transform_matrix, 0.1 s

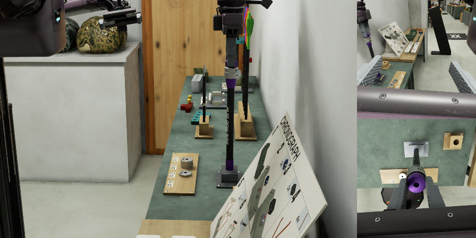R 614 -237 331, 0 0 -100, -2 -100 0, 28. L 296 157 382, 9 -99 -7, -99 -8 -14, 110. Base. Camera 478 -1564 583, 0 96 -29, 100 0 -1
right matrix: 1.000 -0.021 0.003 0.614 -0.021 -1.000 0.000 -0.237 0.003 0.000 -1.000 0.331; gripper: 0.028
left matrix: -0.132 -0.987 0.093 0.296 -0.082 -0.083 -0.993 0.157 0.988 -0.138 -0.070 0.382; gripper: 0.110
base: 0.000 0.000 0.000

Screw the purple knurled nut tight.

right matrix: 0.875 -0.483 0.001 0.613 -0.483 -0.875 -0.003 -0.239 0.002 0.002 -1.000 0.330; gripper: 0.000
left matrix: -0.132 -0.987 0.093 0.296 -0.084 -0.083 -0.993 0.157 0.988 -0.139 -0.072 0.382
